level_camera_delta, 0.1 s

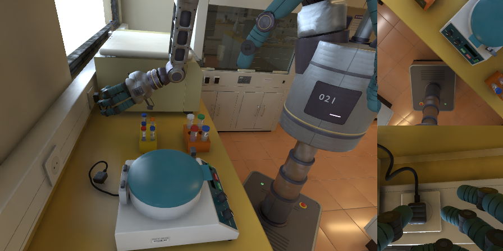R -340 438 845, -89 45 -7, 6 -4 -100, 45, tips 0 -60 232, 37 39 234, 0 13 235, -37 -29 185. L 229 101 384, 0 100 0, -81 0 59, 202, tips 0 120 232, 37 -117 234, 0 -117 234, -37 -117 234. Camera 596, 5 53 84, 100 -9 0

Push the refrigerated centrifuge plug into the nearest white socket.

R502497484503498492499t500500500i500500500m500500500r500500500 L500500500500500500500
